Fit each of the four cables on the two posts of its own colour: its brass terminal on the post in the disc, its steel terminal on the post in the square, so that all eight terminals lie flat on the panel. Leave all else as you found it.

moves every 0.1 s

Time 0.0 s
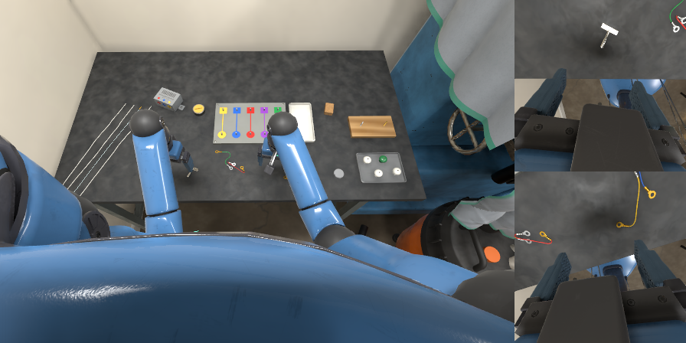C566 R519694343500600500598500482094e547644269 L436685338500600500598500482094e451649263

L500500500500500500460
R504496501501500500500 L503502503501504500460
R511491504502500500500 L507505508502510500460
R520484507504501499500 L513510514503518499500
R530475511505502499500 L520514520504527498460
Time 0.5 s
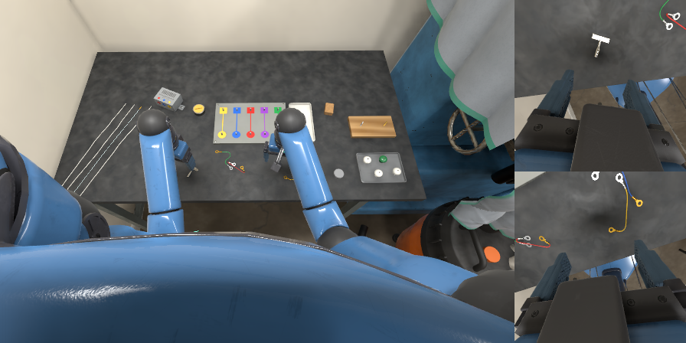C566 R525688346501600505598500481094e548644268 L440688343501600503592500462067e451649264

R538469514507502499500 L524517524505532497460
R543466516508502498500 L526519525505534496462
R544464516508502498500 L526520526505535496500
R544463516508502498500 L526519526505536495500
R545463516508502497500 L527520525504536494500
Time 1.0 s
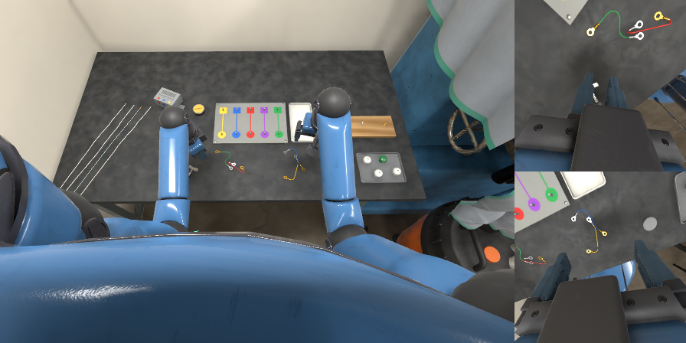C566 R549668354504598520597501478094e554644270 L455699357513599507548500412022e451648272

R545463516508503497500 L527521524503536494500
R544463517508503497500 L525521523502534494500
R544463517508502497500 L523521522501531494500
R545463516508502498500 L519517517501525495500
R545463516508502498500 L513511511501517497500
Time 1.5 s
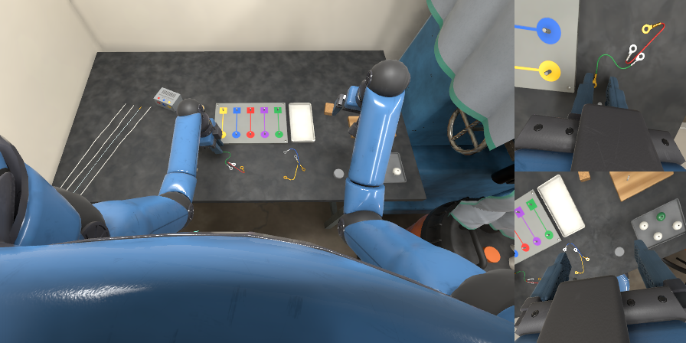C566 R575647363509593535596501473094e561641278 L467710368525597498493500400022e452644289

R544463515508502497500 L506506505501509498500
R544462515508503497500 L502501501500503499500
R542464514508503497500 L500499500
R537469513507502497500
R528476510505501498500
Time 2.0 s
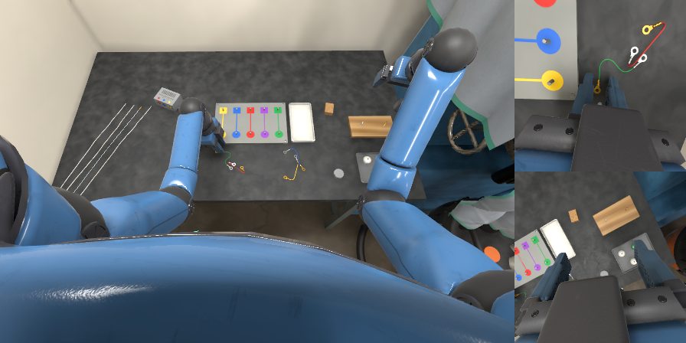C566 R597629371515587547595500470094e571634289 L468711369526597497488500401022e452643292

R518484507504501499500
R510492503
R503497501
hold
hold
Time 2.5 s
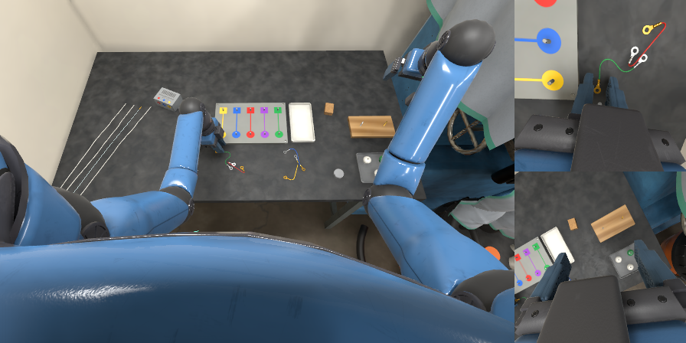C566 R601626373516586549595500469094e574632291 L468711369526597497488500401022e452643292

L500501500500500500492
L500506500500499500500
L501510499
L501513499500499500500
L500513500
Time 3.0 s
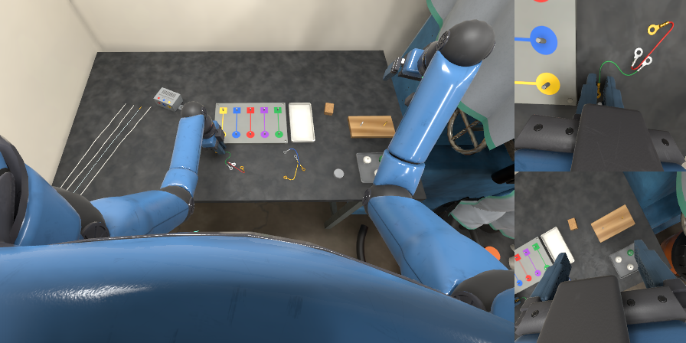C566 R601626373516586549595500469094e574632291 L468716369526597497489500401014e452643292

L500510500
L500507500
hold
hold
hold
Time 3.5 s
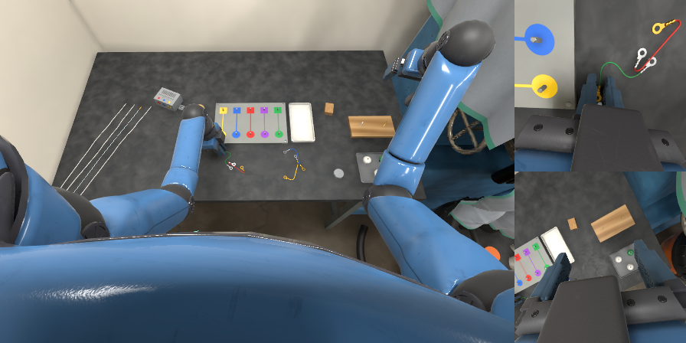C566 R601626373516586549595500469094e574632291 L468718369526597497489500401014e452643294

L500501499500499500486
hold
R500499500 L500501499500500500500
hold
hold
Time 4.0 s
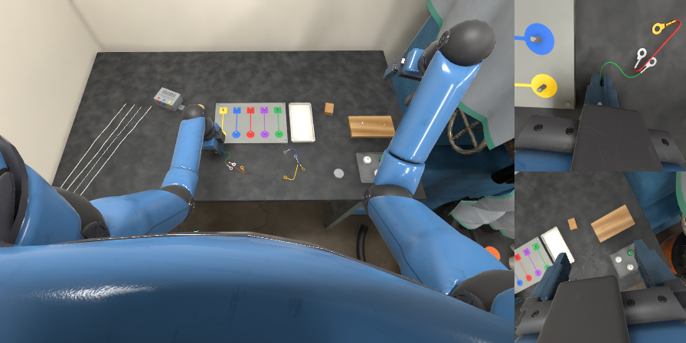C566 R601625373516586549595500469094e574632291 L468718369526597498490500401003e452643293

L500501500
hold
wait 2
L499492499
L498481497
L497470495
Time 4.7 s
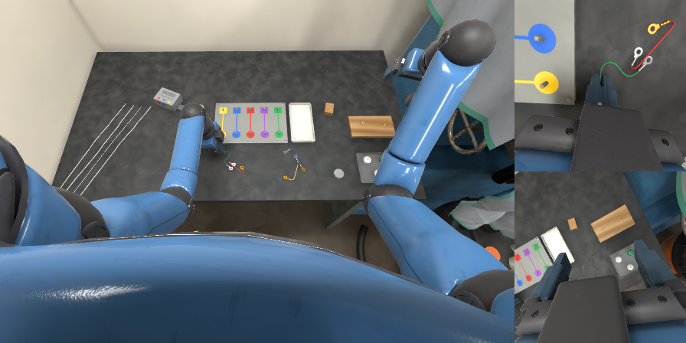C566 R601626373516586549595500469094e574632290 L468714368526597498490500401003e452644291

L498464495500498500500
L505463500500486500500
L513466505499473500500
L520474509499465500500
L523481512500461499500
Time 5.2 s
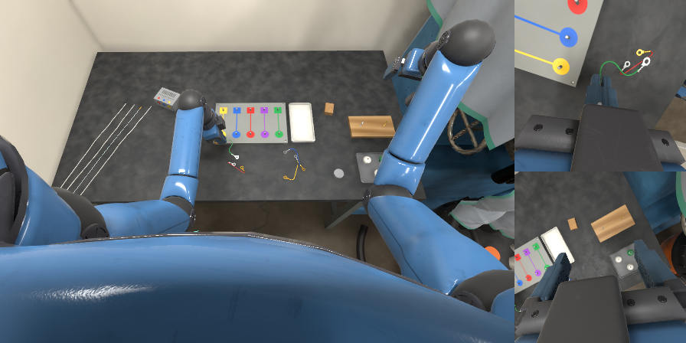C566 R601625373516586549595500469094e574632291 L473696370524597507526500403003e453645286

L524484513500460499500
L523484512500459500500
L522484512500459500500
L522484511500459499500
L522484511500459499500
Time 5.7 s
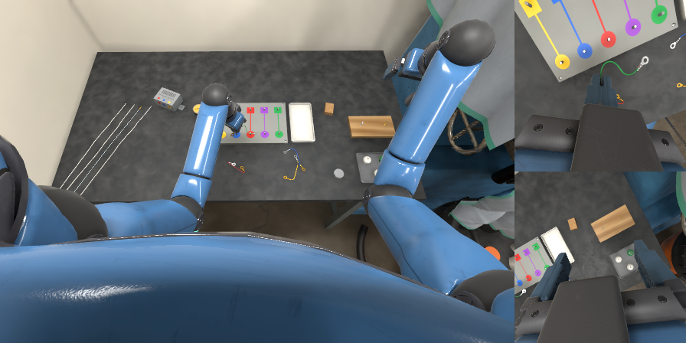C566 R601625373516586549595500469094e574632291 L485687376513597522587500450003e459645287

L522485511500459500500
L522485511500459500500
L522485510500459500500
L522484509500459500500
L521484509500459500500
